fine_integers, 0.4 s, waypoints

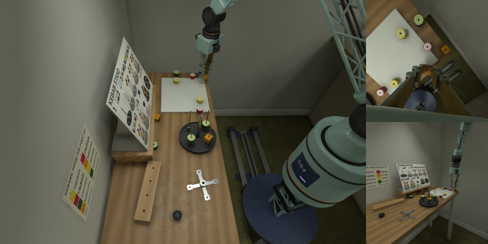R 390 -669 88, 1 -1 -100, -87 -49 0, 30. Base. Camera 821 286 874, -20 -61 -77, -96 26 5
38954,-66930,8760,27067,-15831,147,2967,0,0,0

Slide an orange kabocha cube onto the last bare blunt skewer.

44758,-56626,17195,27387,-15413,-68,0,8,20,-3
